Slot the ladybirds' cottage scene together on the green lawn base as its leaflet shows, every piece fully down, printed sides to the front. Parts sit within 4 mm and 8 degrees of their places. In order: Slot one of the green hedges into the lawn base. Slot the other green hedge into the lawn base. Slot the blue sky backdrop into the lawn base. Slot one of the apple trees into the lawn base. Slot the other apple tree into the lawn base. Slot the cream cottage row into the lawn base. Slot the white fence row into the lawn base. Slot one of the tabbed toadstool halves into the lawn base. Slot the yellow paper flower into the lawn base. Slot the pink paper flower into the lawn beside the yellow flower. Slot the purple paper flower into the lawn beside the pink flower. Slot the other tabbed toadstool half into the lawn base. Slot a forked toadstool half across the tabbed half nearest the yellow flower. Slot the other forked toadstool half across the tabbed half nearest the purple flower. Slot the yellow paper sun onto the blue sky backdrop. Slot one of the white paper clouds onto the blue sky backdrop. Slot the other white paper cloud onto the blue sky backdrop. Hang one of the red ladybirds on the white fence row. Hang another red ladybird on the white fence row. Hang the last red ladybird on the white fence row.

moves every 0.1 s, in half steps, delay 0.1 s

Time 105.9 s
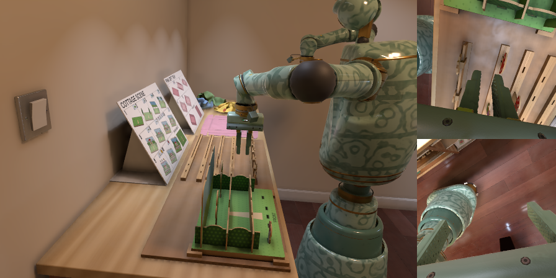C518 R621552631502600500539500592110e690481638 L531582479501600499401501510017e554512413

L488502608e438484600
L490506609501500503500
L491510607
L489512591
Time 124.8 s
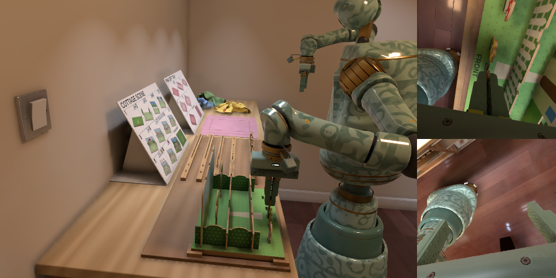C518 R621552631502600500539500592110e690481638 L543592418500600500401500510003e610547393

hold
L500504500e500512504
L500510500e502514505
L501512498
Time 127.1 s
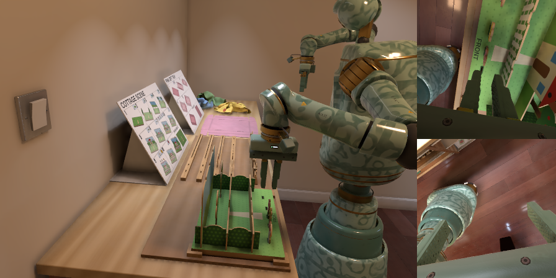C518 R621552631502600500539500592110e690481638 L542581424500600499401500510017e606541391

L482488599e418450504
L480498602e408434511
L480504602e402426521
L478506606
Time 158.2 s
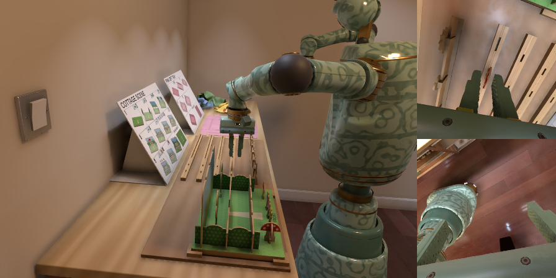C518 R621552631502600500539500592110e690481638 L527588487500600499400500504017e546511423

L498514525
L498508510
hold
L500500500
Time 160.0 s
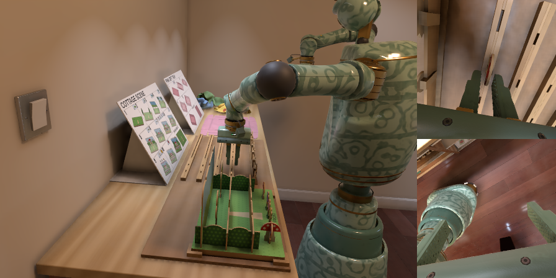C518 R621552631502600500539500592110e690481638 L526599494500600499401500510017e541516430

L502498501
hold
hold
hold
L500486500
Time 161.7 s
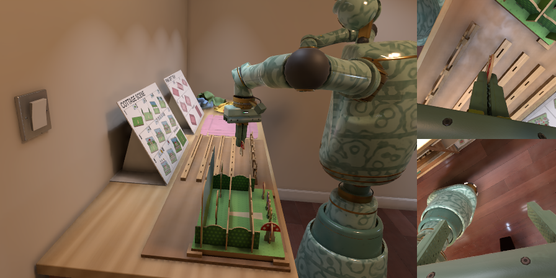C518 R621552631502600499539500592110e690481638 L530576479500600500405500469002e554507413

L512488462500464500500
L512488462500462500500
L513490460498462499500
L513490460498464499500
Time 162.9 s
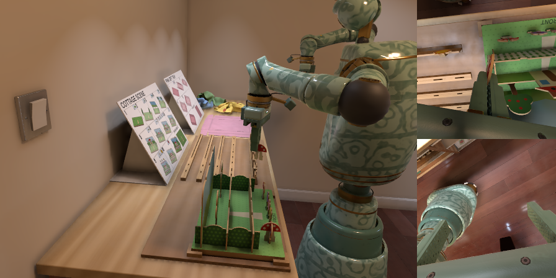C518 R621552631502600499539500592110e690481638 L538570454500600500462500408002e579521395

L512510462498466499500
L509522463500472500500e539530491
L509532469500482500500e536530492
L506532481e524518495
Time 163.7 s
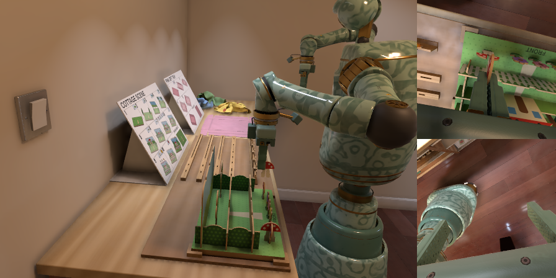C518 R621552631502600500539500592110e690481638 L541579443500600499490499401002e591530392

hold
L500508500
L500516500
L502518501e501490498
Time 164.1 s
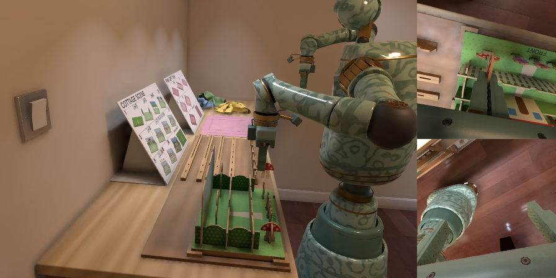C518 R621552631502600499539500592110e690481638 L541580443500600499490499401002e591530392

L500514500
L500512500
L500516500
L500524500e498492499
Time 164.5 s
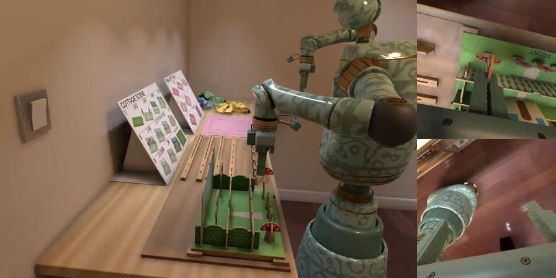C518 R621552631502600499539500592110e690481638 L541584443500600499490500401002e591529391

L500532500e496484498
L500538500e493486501
L500538500e493490501
L500530500e496494500
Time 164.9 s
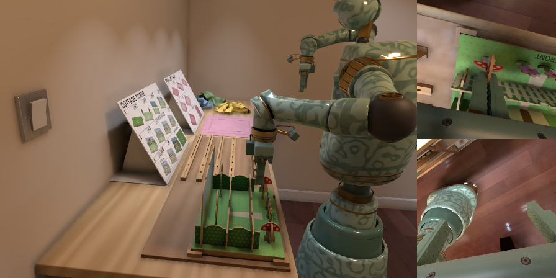C518 R621552631502600500539500592110e690481638 L541591443501600499490499401002e590527391

L503520499e495494502
hold
L500502500
L500502500
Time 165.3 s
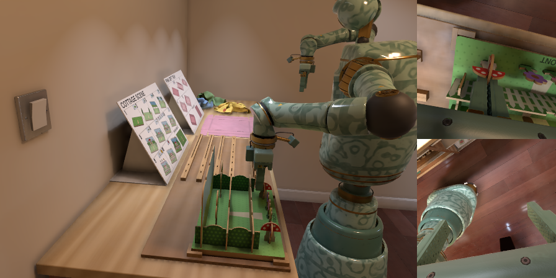C518 R621552631502600500539500592110e690481638 L541595443500600500490500401002e589525391

hold
L500502500500500500515
hold
hold
hold
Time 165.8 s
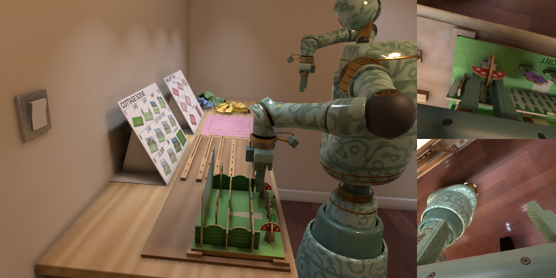C518 R621552631502600499539500592110e690481638 L541595443501600499489499401017e588525392

hold
hold
L500486500500500500506
L500470500
L502454505
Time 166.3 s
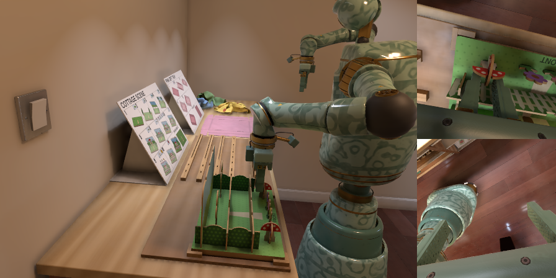C518 R621552631502600500539500592110e690481638 L541594443500600499489499401019e589525391

L502446510500502500500
L502454516500512500500
L503470523500526500500
L502480527500534500500
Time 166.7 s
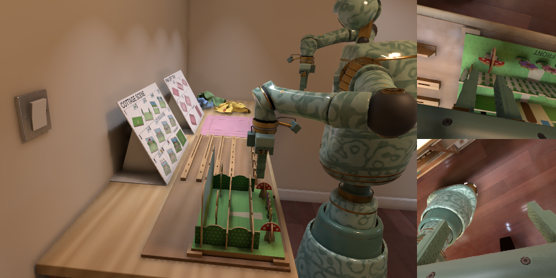C518 R621552631502600500539500592110e690481638 L541584445500600499486499401023e589524391

L502488527501536498500
L502492527501536498500
L502496527500538500500
L503498528500538500500
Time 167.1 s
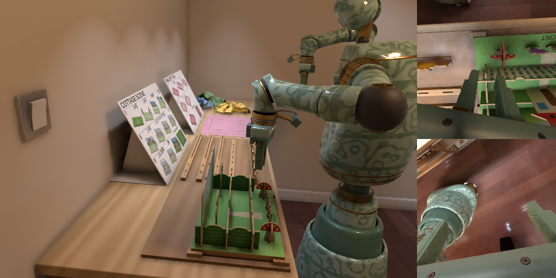C518 R621552631502600500539500592110e690481638 L541581451500600500460500409023e584522393

L502500527500536500500
L502502527500536500500
L502502525500538500500
L502502525500538500500
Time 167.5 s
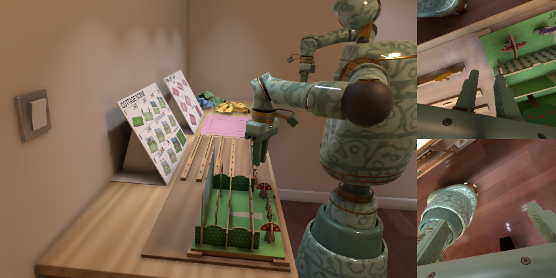C518 R621552631502600500539500592110e690481638 L542581457500600499435500424023e578520395

L502504525500536500500
L502504527500536500500
L503504528502536501500
L503504528502536501500
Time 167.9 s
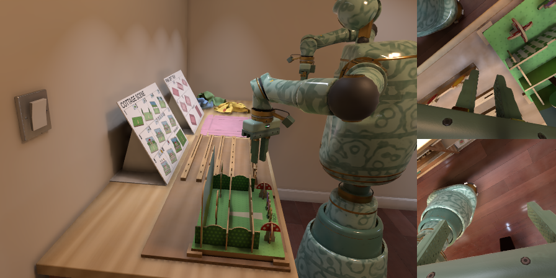C518 R621552631502600500539500592110e690481638 L542582462500600499416500446023e572519398

L502504525500536500500e471488516
L502506527500538500500e471484518
L502506527500538500500
L502506525500536500500
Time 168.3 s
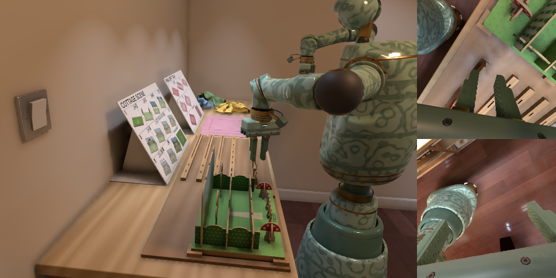C518 R621552631502600500539500592110e690481638 L543583468500600499404500472023e566516402

L502506525502536501500
L502510525500536500500
L502512527500534500500
L501516522500522500500
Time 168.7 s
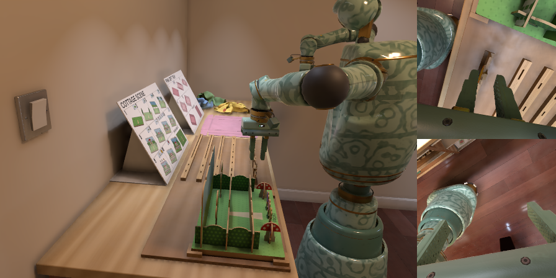C518 R621552631502600500539500592110e690481638 L543585474500600499400500500023e560515406

L503516514502508501500
L503510508
L501502503
hold
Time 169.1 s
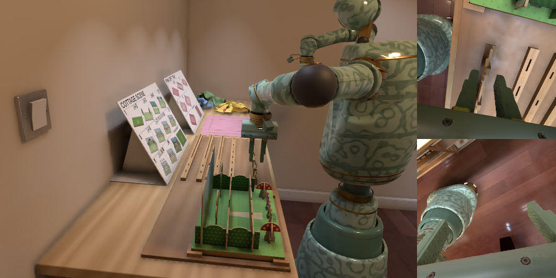C518 R621552631502600500539500592110e690481638 L543588478500600500401500510023e557515410

hold
L500506500
L500516500
L500530500
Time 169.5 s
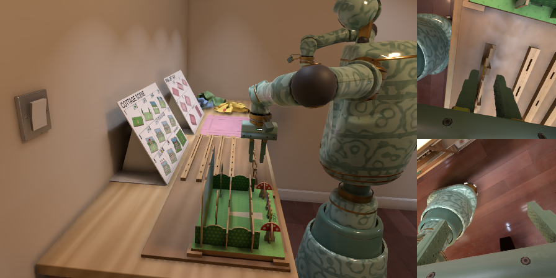C518 R621552631502600500539500592110e690481638 L543589478500600500401500510023e557515410

L500536500
L501530498
L501520498
L501510498
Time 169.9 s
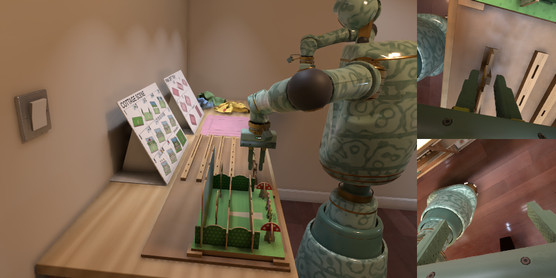C518 R621552631502600499539500592110e690481638 L543596478500600500401500510023e555518411

hold
L500500500
hold
L500500500500500500477
hold
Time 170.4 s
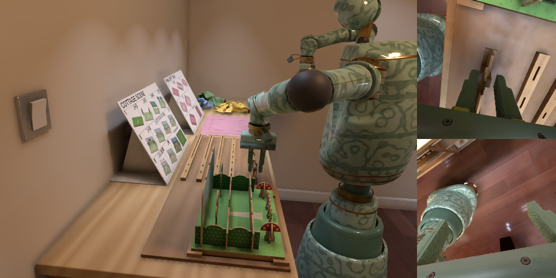C518 R621552631502600500539500592110e690481638 L543597478500600500401500510022e555518411

hold
hold
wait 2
L502488501
L502474501
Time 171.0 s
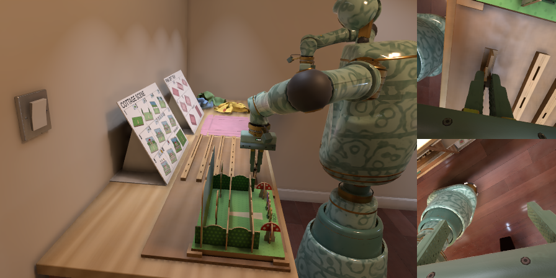C518 R621552631502600499539500592110e690481638 L543597478500600500401500510009e555518411

L502456501
L501442498
L489428489
L477422477
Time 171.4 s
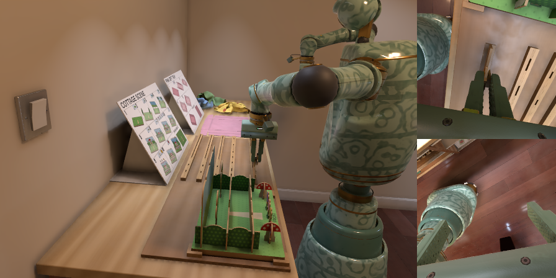C518 R621552631502600499539500592110e690481638 L543586477500600500401500510009e557516409

L466424463499500502500
L454428454500500504500
L447436447499500506500
L442440442499500506500
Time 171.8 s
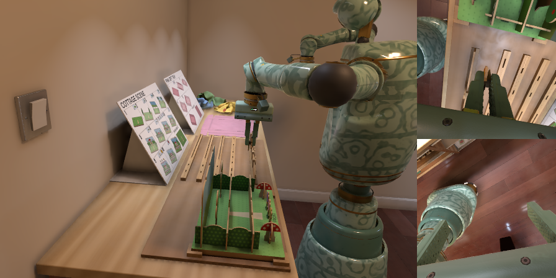C518 R621552631502600499539500592110e690481638 L534570469497600501401497510009e564513404

L440446442499500506500
L439448439499500508500
L439452439499500508500
L439458439501498509500
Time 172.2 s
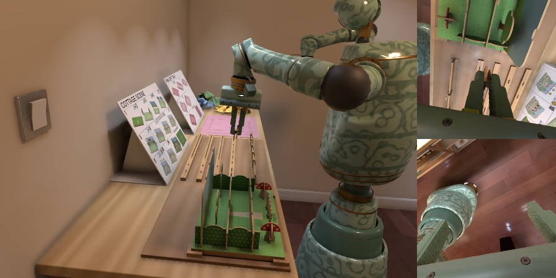C518 R621552631502600499539500592110e690481638 L521558456492600501401492511009e569514400

L442470442501498509500
L449486447499500508500
L462508462
L476524475498500504500
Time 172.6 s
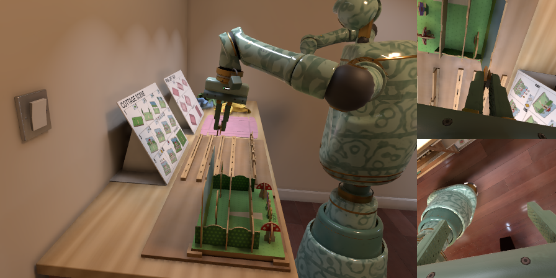C518 R621552631502600500539500592110e690481638 L510553444488599501401488510009e570514399

L487528486
L496524494
L500512500
hold
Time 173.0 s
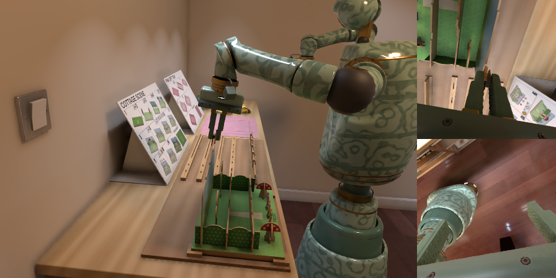C518 R621552631502600500539500592110e690481638 L507559442487599501401487511009e571515399

hold
hold
Re497492497 L501514498499500502500
L501526498500500504500
L501522498
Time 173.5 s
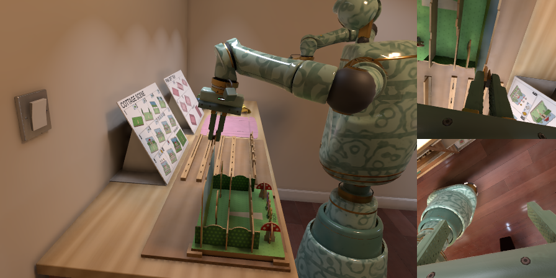C518 R621552631502600499539500592110e690480638 L507560442486599500402486511009e571515399

L500510500
L500508500
L500512500
L500520500498500490500
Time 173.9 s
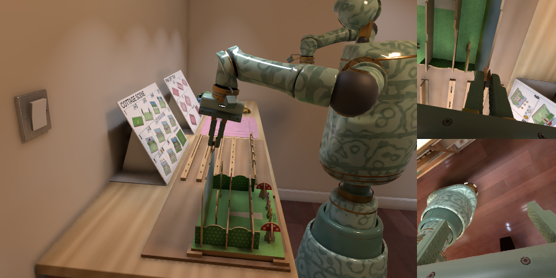C518 R621552631502600499539500592110e690480638 L507564442485599501402485510009e572516398

L497522501498500480500
L497518501498498475500
L497512501498498480500
L500506500498500488500
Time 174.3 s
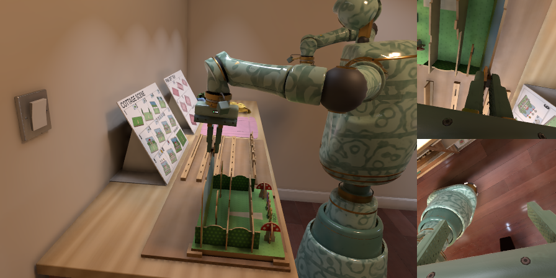C518 R621552631502600500539500592110e690480638 L507568442498600499401498510009e567515401

hold
hold
hold
L500500500500500500514
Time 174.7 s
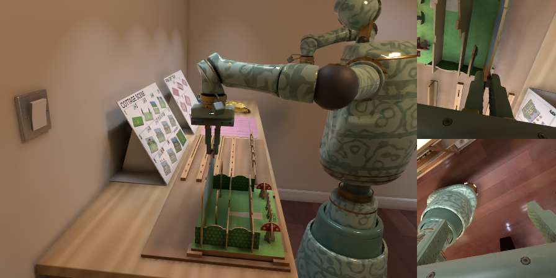C518 R621552631502600500539500592110e690480638 L507569442503600499401503510009e565514403

hold
hold
hold
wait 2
L500488500
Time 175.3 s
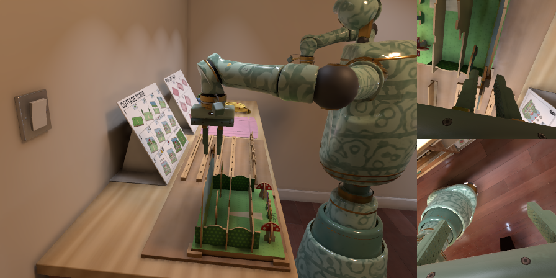C518 R621552631502600499539500592110e690480638 L507569442503600499401503510023e565514403

L502472501
L504456502
L504446506
L511452524
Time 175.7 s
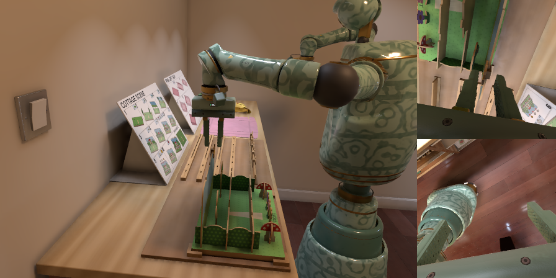C518 R621552631502600500539500592110e690480638 L507562442502600499401503510023e565513403

L520468545
L530488567
L537504581
L541518587
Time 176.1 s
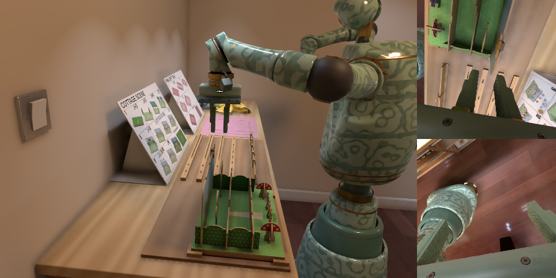C518 R621552631502600500539500592110e690480638 L512557454502600498401502510023e562511405

L542528590e473488528
L540532589e467488532
L540532589502500501500e463492536
L542534590e460490544
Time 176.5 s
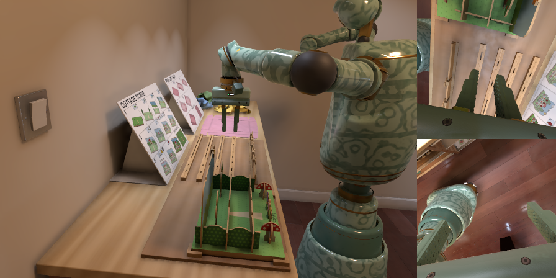C518 R621552631502600500539500592110e690480638 L521563474502600498401502510023e556509411

L540534589
L540532589
L542534590502500501500
L542534590
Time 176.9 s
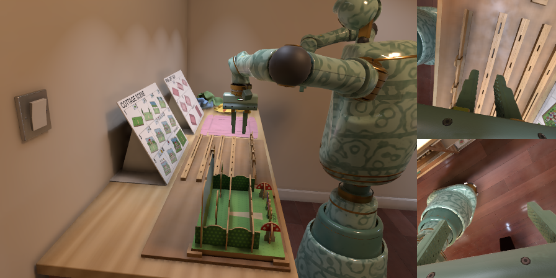C518 R621552631502600500539500592110e690480638 L530570493501600498401502510023e546507423

L542534590
L542534590
L542534590502500501500
L540534589
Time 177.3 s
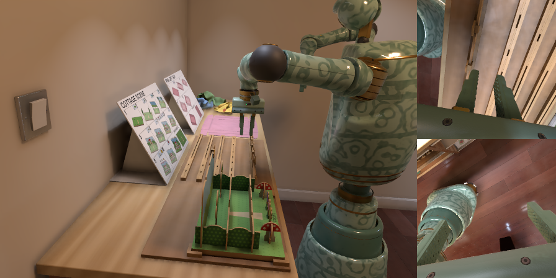C518 R621552631502600500539500592110e690480638 L539578513501600498400501510023e537507441

L538536584
L533536571
L526532557504500502500
L518528538
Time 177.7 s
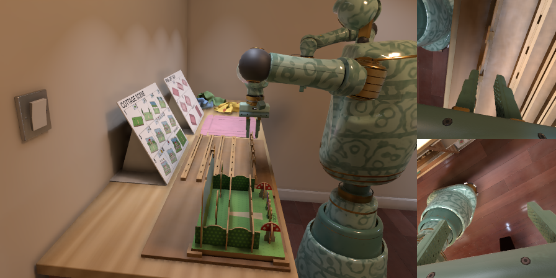C518 R621553631502600500539500592110e690480638 L547585530501600498400501510023e533510461

L508522521
L503512508
hold
hold
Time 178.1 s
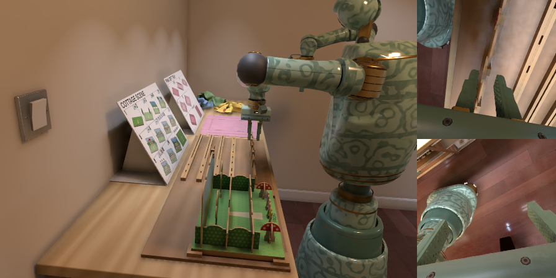C518 R621552631502600500539500592110e690480638 L548589534500600500400500510023e532513467

hold
L500508500
L498516499
L498526499498500499500
L498530499
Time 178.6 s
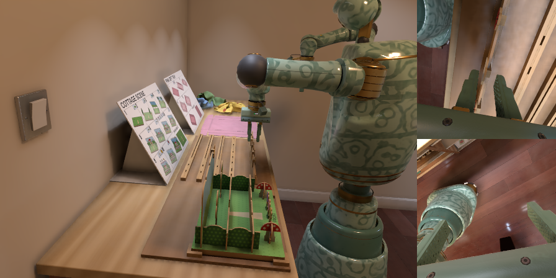C518 R621552631502600499539500592110e690480638 L548591534500600500400500510023e532515467

L500526500
L501518498
L501508498
hold
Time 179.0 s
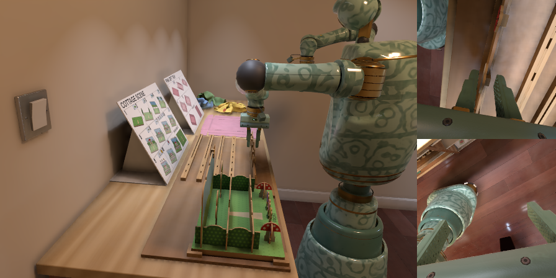C518 R621552631502600499539500592110e690480638 L548597534501600499400501510023e532519468

hold
L500498500500500500477
hold
hold
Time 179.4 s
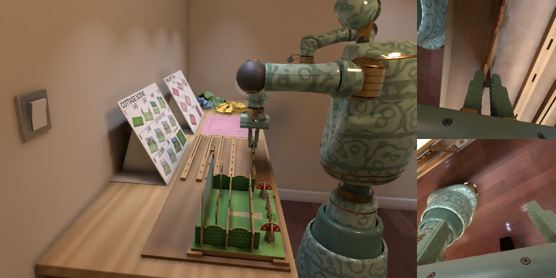C518 R621552631502600499539500592110e690480638 L548597534501600499400501510009e532519468

hold
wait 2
L500488500
L500472500
L500450500
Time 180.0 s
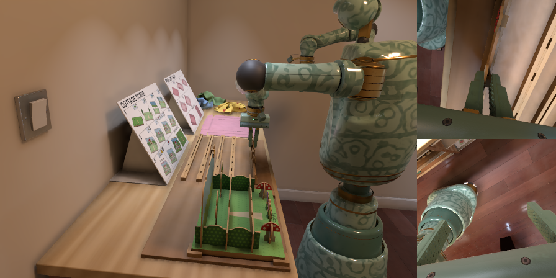C518 R621552631502600499539500592110e690480638 L548595534501600499400501510009e532518468

L502436496
L496432483
L489432465
L480440439499500502500
